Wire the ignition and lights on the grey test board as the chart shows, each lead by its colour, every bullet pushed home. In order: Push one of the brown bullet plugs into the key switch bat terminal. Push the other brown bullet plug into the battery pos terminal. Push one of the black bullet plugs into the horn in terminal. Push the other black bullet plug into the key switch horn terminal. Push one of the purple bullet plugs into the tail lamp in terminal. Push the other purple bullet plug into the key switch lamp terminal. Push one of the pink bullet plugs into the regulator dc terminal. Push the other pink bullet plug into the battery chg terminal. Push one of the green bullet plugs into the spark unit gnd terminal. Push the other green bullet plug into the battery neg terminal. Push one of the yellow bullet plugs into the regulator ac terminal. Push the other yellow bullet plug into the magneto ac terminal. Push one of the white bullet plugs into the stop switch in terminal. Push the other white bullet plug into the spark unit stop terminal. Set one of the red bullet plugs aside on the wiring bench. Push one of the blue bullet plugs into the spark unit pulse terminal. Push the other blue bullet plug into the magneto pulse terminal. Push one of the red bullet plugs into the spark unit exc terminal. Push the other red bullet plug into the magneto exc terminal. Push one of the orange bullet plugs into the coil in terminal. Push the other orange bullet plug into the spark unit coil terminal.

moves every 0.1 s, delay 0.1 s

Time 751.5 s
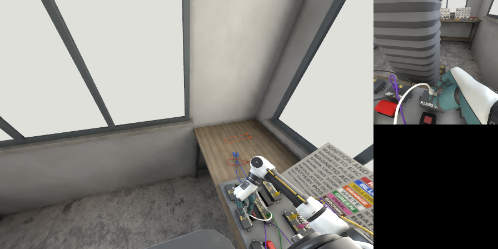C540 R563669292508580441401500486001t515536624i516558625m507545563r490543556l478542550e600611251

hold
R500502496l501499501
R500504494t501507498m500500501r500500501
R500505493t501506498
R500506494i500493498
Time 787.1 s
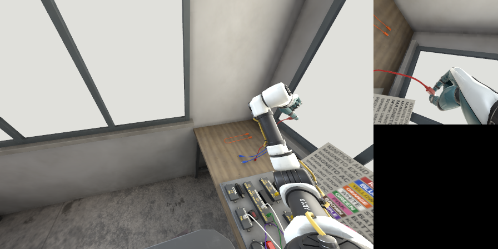C540 R624588364574562474534499594001t516536624i516558626m507545562r490543556l478541551e581604291

hold
hold
R499500499501501502500
R500500500501502504500
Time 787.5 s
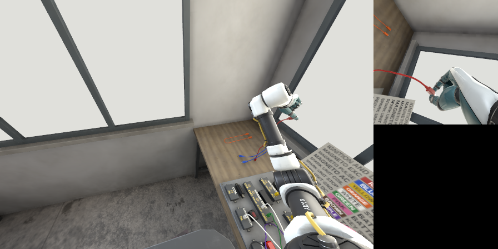C540 R624588364574562474534499594001t516536624i516558626m507545562r490543556l478541551e581604291

R501500501503504507500
R501501502504506510500
R502501503506507514500
R502502504508508517500
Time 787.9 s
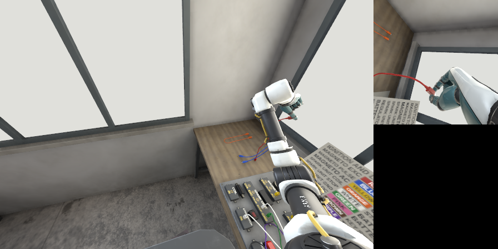C540 R624589365565571472540500592001t516536624i516558626m507545562r490543556l478541551e581602293

R503502504509509518500
R504502504510510518500
R503502503509508516500
R502502502508507512500
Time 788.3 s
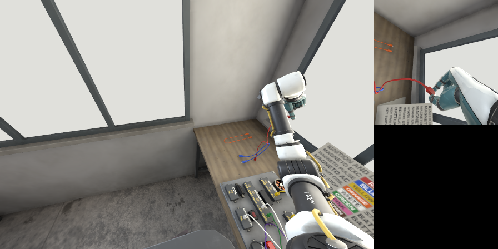C540 R625590368543587475551500586001t516536624i516558626m507545562r490543556l478541551e583596295

R501501501505505509500
R500501500504503506500
hold
hold
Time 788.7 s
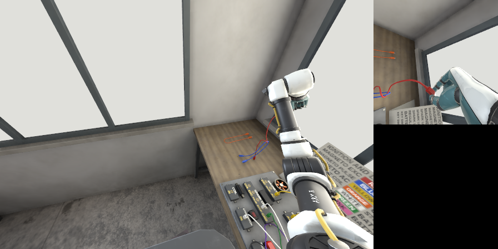C540 R626591370531593479556500583001t516536624i516558626m507545562r490543556l478541551e586593295

hold
hold
hold
R499500496
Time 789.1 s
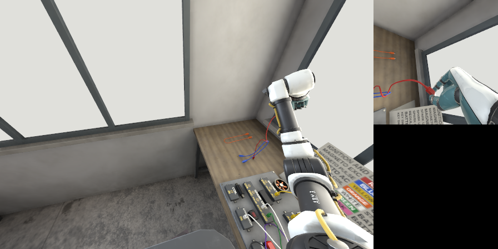C540 R626591370531593479556500583001t516536624i516558626m507545562r490543556l478541551e586594295

hold
hold
R499499497
hold
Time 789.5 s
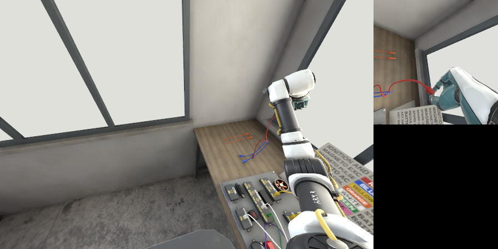C540 R626591369531593479556500583001t516536624i516558626m507545562r490543556l478541551e587594294

hold
R498498497500500499500
R497496498499500499500
R495493499498500497500
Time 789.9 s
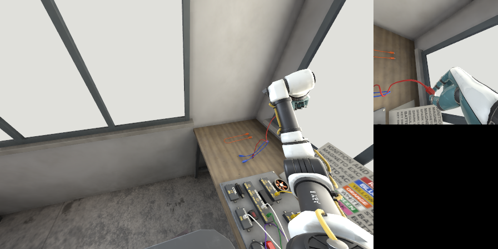C540 R626591369532593479556499583001t516536624i516558626m507545562r490543556l478541551e586594294

R494490500497500496500
R492486500497500494500
R491482500496500493500
R489480500495500492500
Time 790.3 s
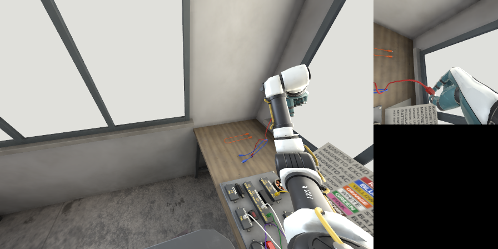C540 R624586370537590476556500583001t516536624i516558626m507545562r490543556l478541551e581593299

R487479500494500492500
R486480500494499491500
R486481499494499491500
R485482498495498490500i502489496
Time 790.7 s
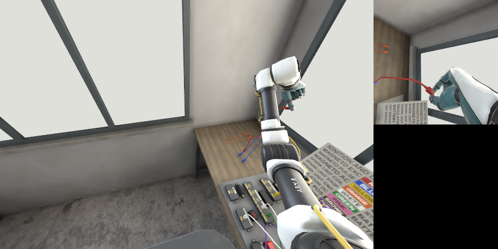C540 R620578371547583469555500583001t516536624i516558626m507545562r490543556l478541551e572590307

R485484498495498491500t500511496i502487495
R487486498496499492500t500513496i502485495
R489489498496499494500t501515495i503484494
R492493498497499496500t501517494i503483493
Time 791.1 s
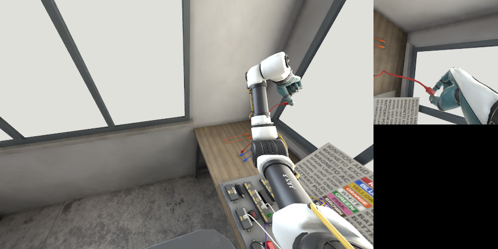C540 R615572371556575465554499584001t515536624i516558626m507545562r490543556l478541551e564589311

R495495498498499497500t502518493i503481492
R497497498
Rt501513496i502487495
Rt501508498i501491497
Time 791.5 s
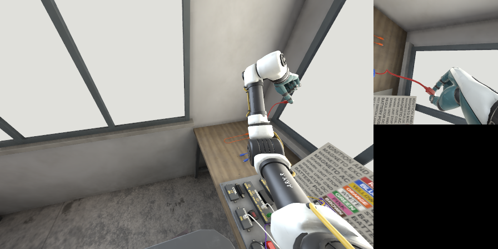C540 R614570371559572463553500585000t515536624i517557626m507545562r490543556l478541551e561588312

hold
hold
Ri501491497
hold
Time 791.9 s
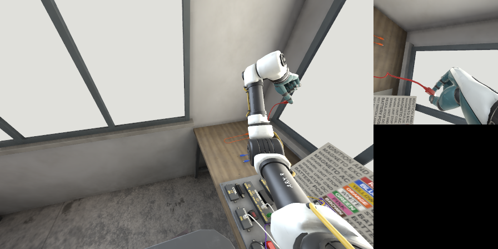C540 R614570371559572463553500585001t515535625i516557626m507545562r490543556l478541551e561588312

hold
hold
hold
hold
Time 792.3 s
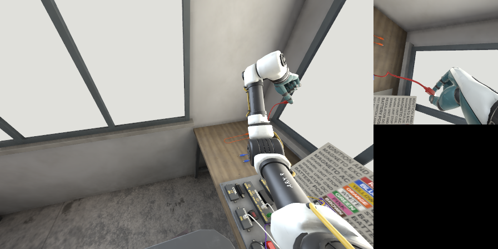C540 R614570371559572463553500585001t515535625i516557626m507545562r490543556l478541551e561588312

hold
hold
hold
hold
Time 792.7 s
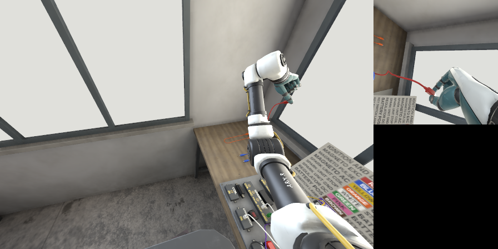C540 R614570371559572463553500585001t515535625i516557626m507545562r490543556l478541551e561588312

hold
hold
R501497498
R503495498501499501500
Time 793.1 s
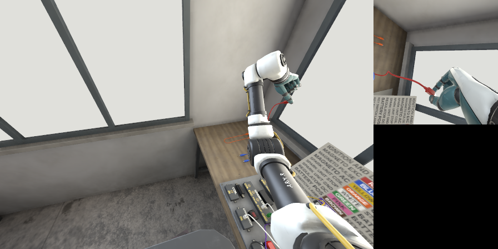C540 R614570371559572463553500585001t515535625i516557626m507545562r490543556l478541551e561588312

R507490499502499502500
R511486500502498503500
R516480501503497504500
R519477501503496505500
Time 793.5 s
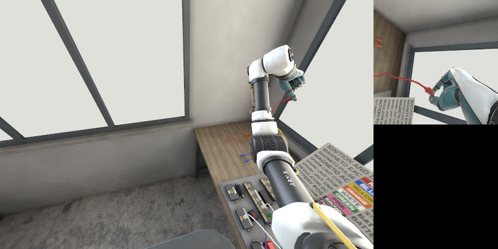C540 R618566371557575466551500586001t515535625i516557626m507545562r490543556l478541551e563585312

R521473501504496506500
R521473500503495506500
R521473500504495506500
R520475500504495506500
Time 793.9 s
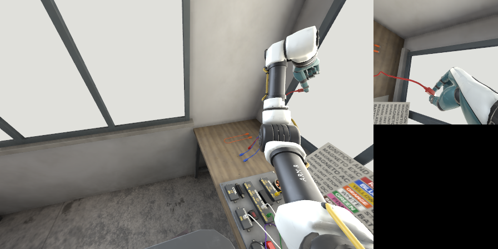C540 R626556373552581472546500589001t515535625i516557626m507545562r490543556l478541551e567574314

R518477500504496506500
R517477499503496506500
R515479499503496506500
R514480499503496506500
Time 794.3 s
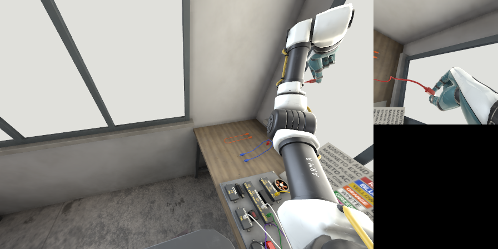C540 R634547374546586479541500591001t515535625i516557626m507545562r490543556l478541551e570561314

R512484498502496505500
R509487497502497504500
R505492496
R502495496501499501500
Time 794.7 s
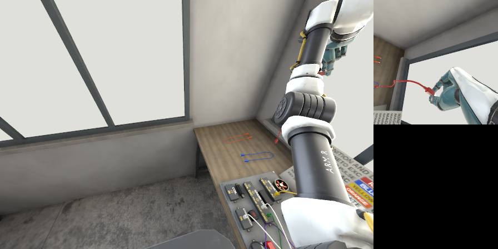C540 R639541375541590483537500593001t515535625i516557626m507545562r490543556l478541551e571548313

hold
R498499495
hold
hold
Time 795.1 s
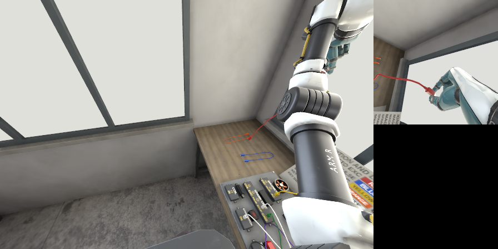C540 R640540375541590484536500593001t515535625i516557626m507545562r490543556l478541551e571545313

hold
hold
hold
hold
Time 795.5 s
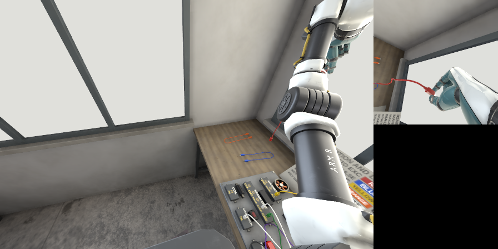C540 R640540376541590484536500593001t515535625i516557626m507545562r490543556l478541551e571545313

hold
Rt501510497i501492498
hold
hold
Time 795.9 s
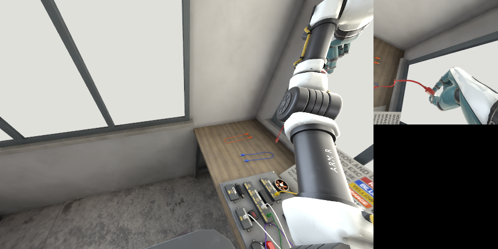C540 R640540376541590484536500593001t515536624i516558626m507545562r490543556l478541551e571545313

hold
hold
hold
hold
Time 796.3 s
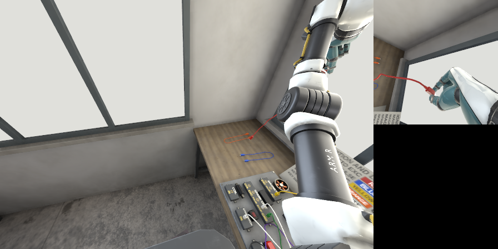C540 R640540376541590484536500593001t515536624i516558626m507545562r490543556l478541551e571545313

hold
hold
hold
hold
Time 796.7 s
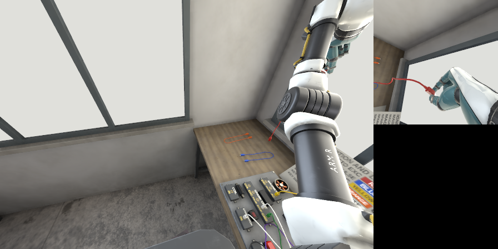C540 R640540375541590484536500593001t515536624i516558626m507545562r490543556l478541551e571545313

hold
hold
hold
Ri502490496
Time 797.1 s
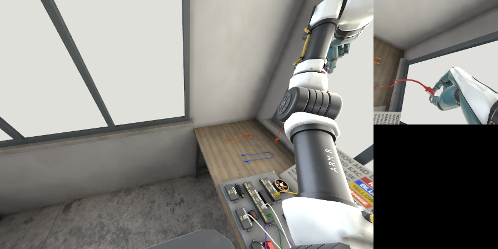C540 R640540375541590484536500593001t515536624i516558626m507545562r490543556l478541551e571545313

hold
hold
hold
hold
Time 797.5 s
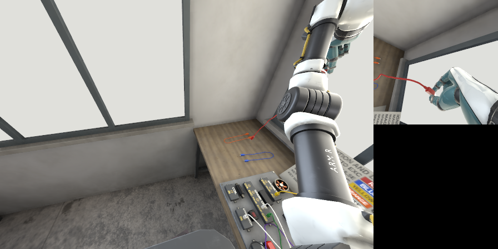C540 R640540375541590484536500593001t515536624i516558626m507545562r490543556l478541551e571545313

hold
hold
hold
hold
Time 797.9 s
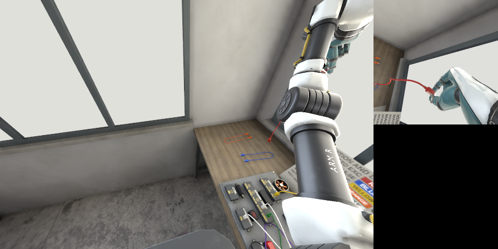C540 R640540375541590484536500593001t515536624i516558626m507545562r490543556l478541551e571545313

hold
hold
hold
hold
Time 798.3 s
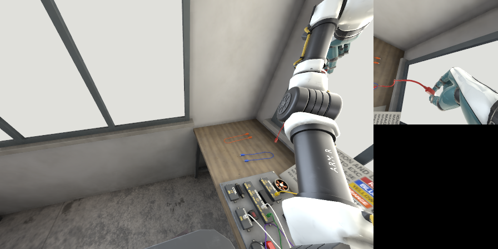C540 R640540375541590484536500593001t515536624i516558626m507545562r490543556l478541551e571545313

hold
hold
hold
hold
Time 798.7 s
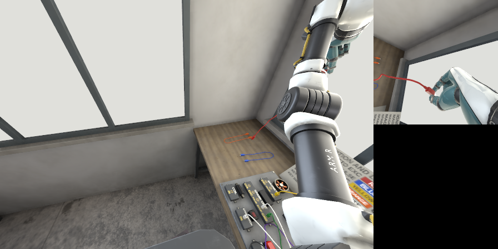C540 R640540375541590484536500593001t515536624i516558626m507545562r490543556l478541551e571545313

hold
hold
hold
hold
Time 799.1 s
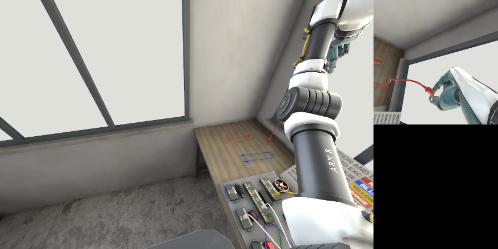C540 R640540375541590484536500593001t515536624i516558626m507545562r490543556l478541551e571545313

hold
hold
hold
hold
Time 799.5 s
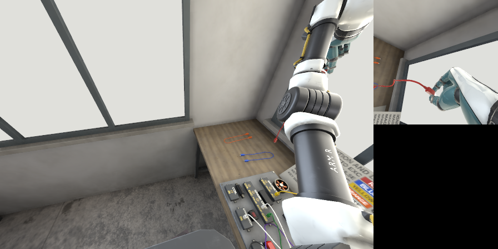C540 R640540375541590484536500593001t515536624i516558626m507545562r490543556l478541551e571545313

hold
hold
hold
hold
